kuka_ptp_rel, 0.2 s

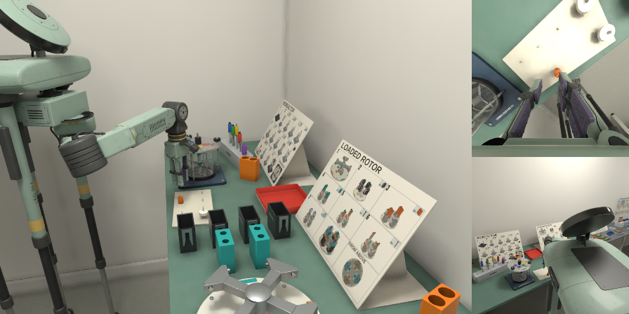R joints 58 101 -75 131 -72 93 95, 571 56 101, 1 1 -100, -36 -93 -1, 30. Torso joints 617. Base. Camera 985 -1035 624, -18 91 -36, 98 18 -3

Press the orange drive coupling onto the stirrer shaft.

PTP_REL {A1 2.51, A2 -1.17, A3 -1.25, A4 1.56, A5 -1.61, A6 -0.54, A7 -1.33}
